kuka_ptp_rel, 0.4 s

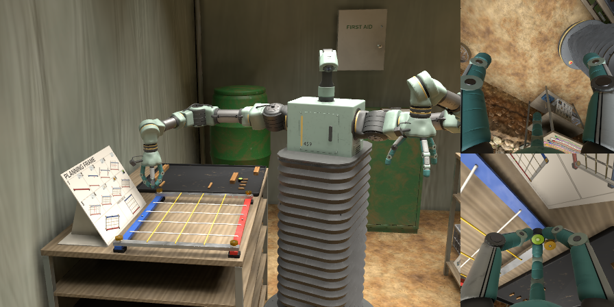R joints 65 87 -69 79 -123 103 -82, 363 -648 97, 0 0 -100, -75 -66 0, 17, tips 0 -16 145, 15 8 146, -14 9 146. L joints 123 71 -94 106 -132 148 -112, 383 415 328, 0 0 -100, 0 -100 0, 142, tips 0 82 147, 71 -41 147, -71 -41 147. Torso joints 345. Base. Camera 1870 638 743, -83 -49 -26, -51 86 -2

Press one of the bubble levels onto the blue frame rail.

R: PTP_REL {A1 8.22, A2 -14.72, A3 -3.39, A4 -11.52, A5 -6.83, A6 5.08, A7 0.24}
R: GRIP(2.2)
L: PTP_REL {A1 0.12, A2 0.05, A3 -0.01, A4 0.07, A5 -0.04, A6 0.12, A7 -0.06}
